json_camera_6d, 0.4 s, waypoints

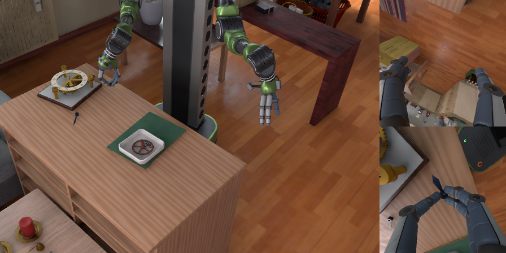R -377 -207 2022, -4 74 67, 91 -26 34, 5, tips 0 -12 145, 12 11 146, -12 10 146. L 303 -39 1585, 11 96 25, 47 -28 84, 126, tips 0 75 145, 12 -74 147, -12 -74 147. Base. Camera 2073, 4 -74 -67
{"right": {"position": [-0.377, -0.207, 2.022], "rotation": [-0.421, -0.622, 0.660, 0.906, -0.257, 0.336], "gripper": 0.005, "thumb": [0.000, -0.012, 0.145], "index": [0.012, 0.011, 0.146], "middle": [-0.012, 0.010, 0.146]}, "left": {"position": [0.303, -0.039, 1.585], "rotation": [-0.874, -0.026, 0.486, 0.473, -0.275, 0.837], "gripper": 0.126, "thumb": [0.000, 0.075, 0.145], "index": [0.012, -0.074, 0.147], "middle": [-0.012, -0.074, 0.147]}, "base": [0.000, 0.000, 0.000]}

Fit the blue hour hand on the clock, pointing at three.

{"right": {"position": [-0.457, -0.249, 1.986], "rotation": [-0.491, -0.600, 0.631, 0.870, -0.307, 0.386], "gripper": 0.000, "thumb": [0.000, -0.005, 0.142], "index": [0.012, 0.005, 0.144], "middle": [-0.012, 0.005, 0.144]}, "left": {"position": [0.303, -0.039, 1.585], "rotation": [-0.874, -0.027, 0.485, 0.473, -0.276, 0.837], "gripper": 0.126, "thumb": [0.000, 0.075, 0.145], "index": [0.012, -0.074, 0.147], "middle": [-0.012, -0.074, 0.147]}, "base": [0.000, 0.000, 0.000]}
